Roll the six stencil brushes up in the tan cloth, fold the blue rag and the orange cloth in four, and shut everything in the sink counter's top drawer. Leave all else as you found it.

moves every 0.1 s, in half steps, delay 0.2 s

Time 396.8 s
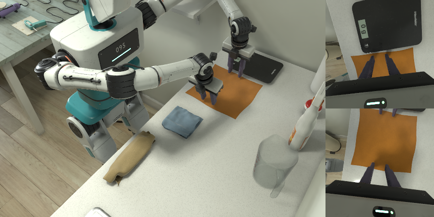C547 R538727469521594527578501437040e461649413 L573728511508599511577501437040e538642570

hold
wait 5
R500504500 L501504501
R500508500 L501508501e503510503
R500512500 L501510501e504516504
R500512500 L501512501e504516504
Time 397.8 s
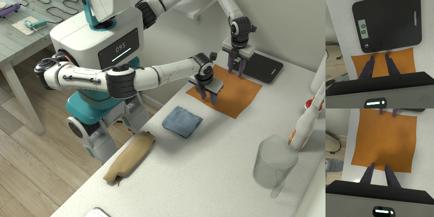C547 R538728469521594527577501437040e461649413 L573728511508599511577501437040e537640570

R500510500 L503512503e504514501
R500510500 L501510501e503514503
hold
hold
hold
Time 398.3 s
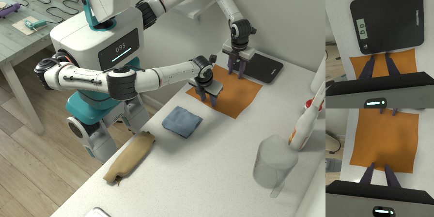C547 R538730469521594527578501437040e461651413 L573731512508599511577501437040e538644571

hold
R500504500
hold
R500506500 L501504501
R500506500500500500490 L501504501500500500490
R500506500500500500490 L501504501500500500490
R501506501501500501490 L501504501501500501490
hold
R500506500500500500490 L500504500501500499490
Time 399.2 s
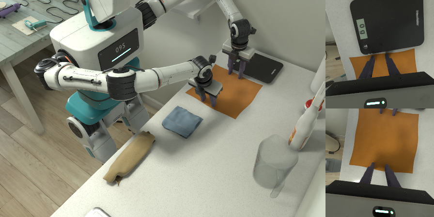C547 R538731469521594527577500437040e461651413 L573731512508599510577500437040e538645571

R499506501499500501495 L499504501501500499495
hold
R500506500
L499506501
hold
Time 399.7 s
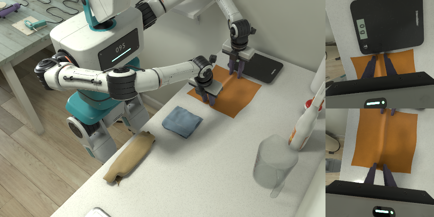C547 R538731469521594527577501437025e461651413 L573731512509599511577500437030e538644571

R500506500501500501490 L500506500500502500490
L500506500501502501490
R500506500500500500497 L501506501500500503497
hold
hold
